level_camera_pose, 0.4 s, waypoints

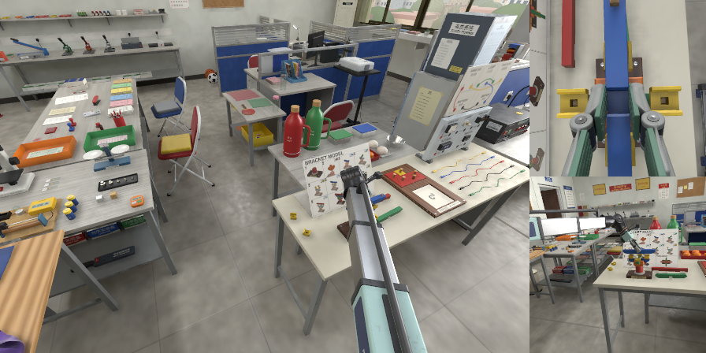R 447 737 737, 53 81 25, 42 0 -91, 19. Base. Camera 926, 0 63 78, 100 0 0
R612684434553581525542500409019 B500500500

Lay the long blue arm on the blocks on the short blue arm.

R612687434553581524541500409000
